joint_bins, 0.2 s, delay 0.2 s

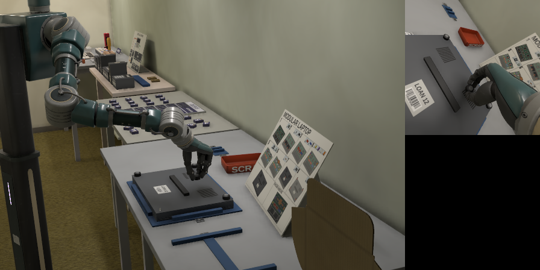R joints -51 39 55 86 92 -57 -58, 190 -605 87, 1 0 -100, 100 5 1, 16, tips 15 30 124, 24 62 125, 6 61 125, -10 43 56, -22 41 51. Torso joints 813. Base. Camera -959 -1834 704, 67 69 -28, 71 -70 -4

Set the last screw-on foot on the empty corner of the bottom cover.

130 119 146 111 128 107 103 5 128 128 128 128 128 128 128 128 128 128 128 128 128 128 128 129 128 128 128
